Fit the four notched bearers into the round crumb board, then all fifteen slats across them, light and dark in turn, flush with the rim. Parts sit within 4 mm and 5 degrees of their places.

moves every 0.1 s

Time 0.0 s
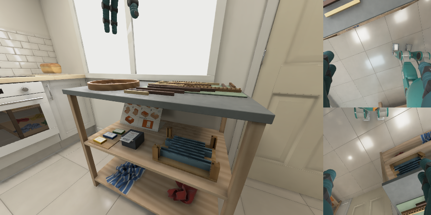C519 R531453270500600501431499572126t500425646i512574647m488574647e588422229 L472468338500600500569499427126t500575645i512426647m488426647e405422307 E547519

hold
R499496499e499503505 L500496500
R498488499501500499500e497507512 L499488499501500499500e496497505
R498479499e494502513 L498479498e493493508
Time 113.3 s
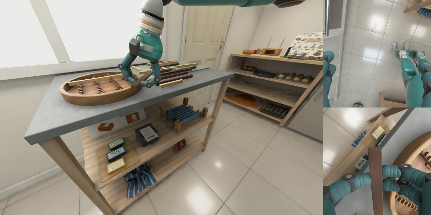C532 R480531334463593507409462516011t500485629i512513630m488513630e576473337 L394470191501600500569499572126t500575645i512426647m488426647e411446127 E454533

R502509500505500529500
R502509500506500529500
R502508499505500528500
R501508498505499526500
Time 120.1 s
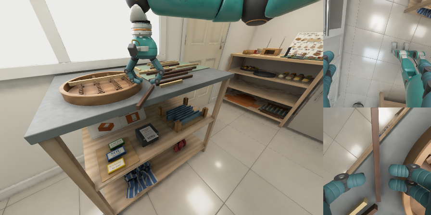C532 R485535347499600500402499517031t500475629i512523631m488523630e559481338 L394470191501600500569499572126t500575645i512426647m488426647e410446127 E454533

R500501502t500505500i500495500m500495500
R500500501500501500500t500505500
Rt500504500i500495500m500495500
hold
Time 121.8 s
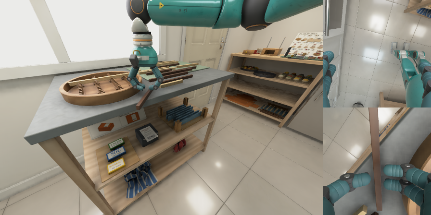C532 R485542347500600501402499519017t500482630i512517631m488516631e559484338 L394470191501600500569499572126t500575645i512426647m488426647e411446127 E454533

R500515500
R500510500
R500504500
R500502500m500501500
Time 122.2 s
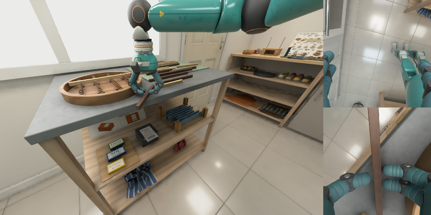C532 R485546347499600501402499519017t500482630i512517631m488516631e559486337 L394470191501600500569499572126t500575645i512426647m488426647e411446127 E454533

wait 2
Rt500505500i500495500m500495500
hold
Rt500505500i500494500m500495500
Rt500504500i500494500m500495500
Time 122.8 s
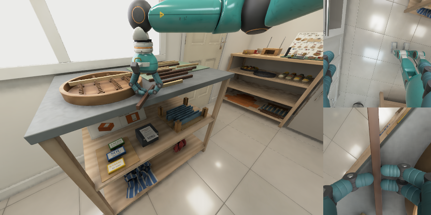C532 R485546347499600501402499519008t500487630i512512631m488511631e560486337 L394470191501600500569499572126t500575645i512426647m488426647e411446127 E454533

Rt500503500i500494500m500495500
Rt500500499i500499499m500499499
Rt500502497i500498498m500498498
Rt500504496i500497497m500497497
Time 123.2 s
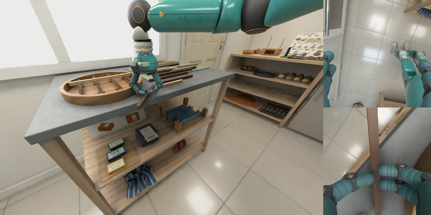C532 R485546347500600501402499519006t500487630i512510631m488510631e559486337 L394470191501600500569499572126t500575645i512426647m488426647e411446127 E454533

R500499500t500505497
R500497500t500506497i500496498m500496498
R500492500
R500486500
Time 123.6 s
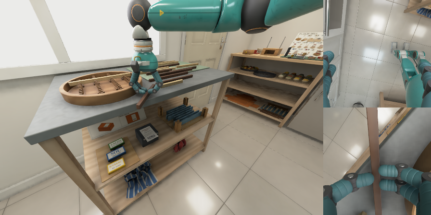C532 R485544347500600501402500519006t500487630i512510631m488510631e559485337 L394470191501600500569499572126t500575645i512426647m488426647e411446127 E454533

R494476501500505500500m500495498
R483464501500513500500
R469466501500522500500
R455481501500530500500
